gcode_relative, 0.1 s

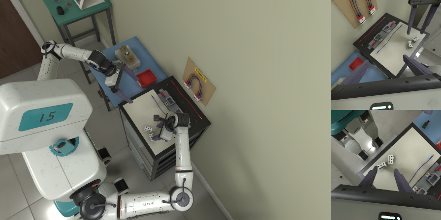R 436 -69 67, -21 28 -94, 79 61 0, 62. L 441 174 140, 42 -39 -82, -69 -73 0, 128. Base. Camera 191 -350 1128, 30 31 -90, 83 -56 8

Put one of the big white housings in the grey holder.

T1 G91 G1 X-1.6 Y2.9 Z-0.5 A0.4 B0.0 C-3.6 S61.9
